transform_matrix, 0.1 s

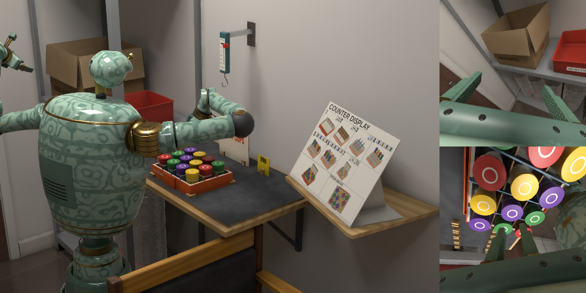R 417 -109 158, -15 38 -91, -93 -36 0, 26. L 185 631 423, 82 41 -40, 16 -83 -53, 110. Base. Camera -1296 -1654 1033, 72 59 -36, 63 -78 -1
right matrix: 0.329 -0.932 -0.152 0.417 -0.850 -0.362 0.381 -0.109 -0.410 0.003 -0.912 0.158; gripper: 0.026
left matrix: 0.555 0.159 0.817 0.185 -0.366 -0.835 0.411 0.631 0.747 -0.528 -0.405 0.423; gripper: 0.110
base: 0.000 0.000 0.000

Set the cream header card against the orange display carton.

right matrix: 0.206 -0.973 -0.101 0.471 -0.866 -0.229 0.444 -0.128 -0.456 -0.004 -0.890 0.171
left matrix: 0.555 0.159 0.816 0.185 -0.366 -0.835 0.412 0.631 0.747 -0.527 -0.405 0.423
